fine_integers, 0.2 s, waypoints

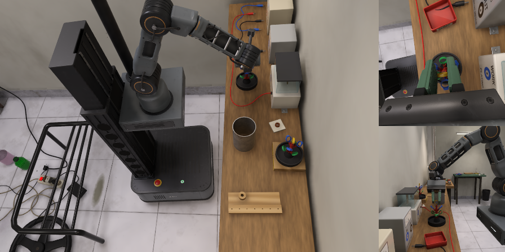R 473 73 127, 6 60 -80, 100 -6 2, 20. Base. Camera 376 -771 1028, -13 52 -84, 99 1 -15
47263,7254,12725,-19125,-18115,-6669,1994,0,0,0

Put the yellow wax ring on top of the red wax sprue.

47259,7257,12719,-19129,-18108,-6669,1913,0,0,0
